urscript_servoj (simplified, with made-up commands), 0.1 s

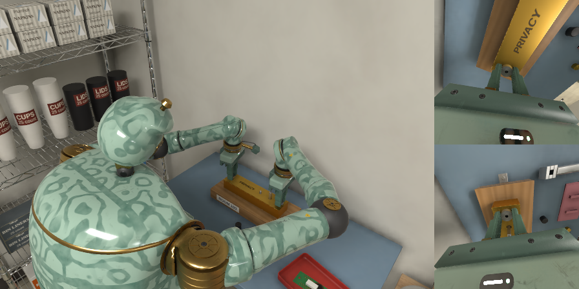R joints 95 28 -88 84 -128 109 106, 547 -142 951, -1 0 -100, -100 -8 1, 23. L joints 76 13 -59 78 116 -140 -149, 549 74 949, 0 0 -100, -98 -21 0, 23. Torso joints 301. Base. Camera -195 -528 1714, 62 56 -55, 67 -74 -1
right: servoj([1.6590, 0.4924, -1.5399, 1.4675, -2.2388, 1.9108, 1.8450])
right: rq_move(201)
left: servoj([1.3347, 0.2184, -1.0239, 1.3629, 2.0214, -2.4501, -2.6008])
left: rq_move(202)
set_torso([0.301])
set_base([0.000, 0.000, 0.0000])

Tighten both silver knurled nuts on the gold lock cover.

right: servoj([1.6550, 0.4909, -1.5358, 1.4659, -2.2436, 1.9158, 1.8852])
right: rq_move(254)
left: servoj([1.3357, 0.2181, -1.0243, 1.3627, 2.0192, -2.4513, -2.6009])
left: rq_move(255)
